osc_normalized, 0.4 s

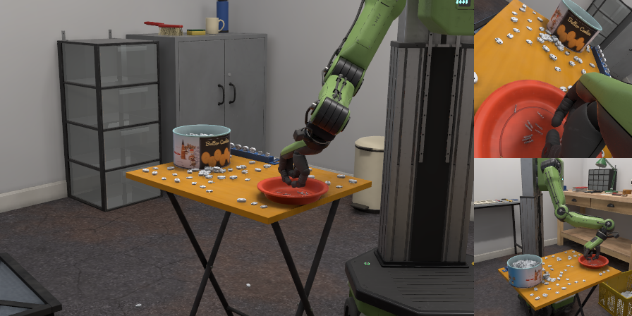R 368 -474 21, -3 -3 -100, -86 -50 4, 0, tips 18 36 107, 19 58 108, 7 44 74, -10 40 66. Base. Camera 1785 -603 444, -97 0 -24, -1 100 1

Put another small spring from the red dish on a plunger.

[-0.002, 0.001, -0.124, 0.000, 0.000, 0.000, 1.00, 0.000, 0.000, 0.000, 0.000, 0.000, 0.000, 0.000, 0.000, 0.000, 0.000, 0.000, 0.000, 0.000, 0.000, 0.000]
